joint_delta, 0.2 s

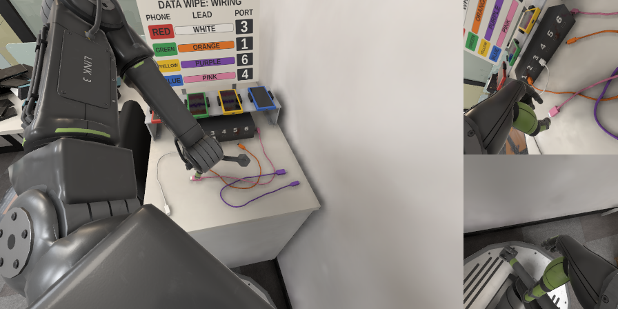R joints -17 3 0 27 26 -1 65, 42 -219 411, 13 57 -81, 9 -82 -57, 96, tips 15 -12 123, 21 106 124, 4 106 125, -13 107 122, -28 104 102. L joints -53 134 17 143 -128 81 -47, 297 345 939, -21 21 -95, -75 -67 2, 20, tips 15 -22 124, 15 -72 125, 6 -44 74, -10 -41 66, -22 -39 59. Torso joints 468. Base. Head 37 50. Camera 81 47 1432, 52 38 -77, 60 -80 0

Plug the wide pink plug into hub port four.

R497499505506497497498500t500500500i500500500r500500500 L442505504485453501527499t500500500i499500500m500501500r500500500l501500499 B500500500
